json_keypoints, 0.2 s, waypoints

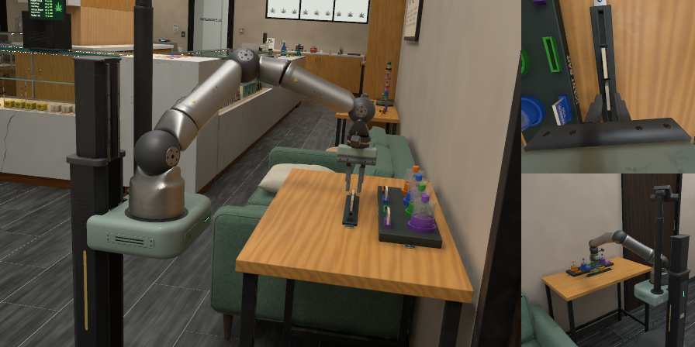R 535 275 61, 0 -9 -100, -100 -3 0, 22. Base. Camera 588 -1315 488, -20 95 -25, 97 22 6
{"arm": {"points": [535.5, 285.8, 180.9, 556.3, 276.0, 61.3, 514.6, 274.8, 61.4]}, "base": [0.0, 0.0, 0.000]}

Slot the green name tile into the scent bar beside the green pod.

{"arm": {"points": [535.3, 285.6, 163.9, 556.3, 275.9, 44.3, 514.6, 274.7, 44.4]}}
